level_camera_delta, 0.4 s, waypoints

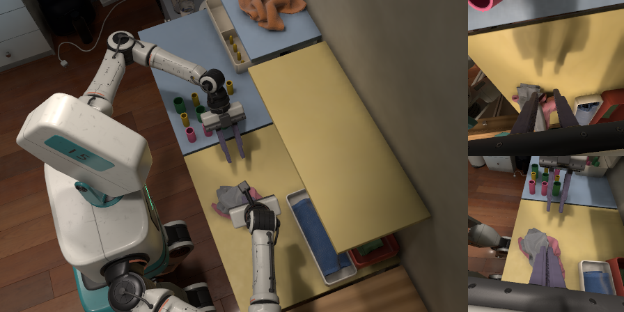R -78 1361 575, -18 80 57, 96 1 30, 3. L -118 1428 756, 20 81 -56, 94 0 34, 34. Base. Camera 1515, -8 88 47, 100 9 0

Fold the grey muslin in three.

R507506488502498500497 L502502494502498501500 B500500500
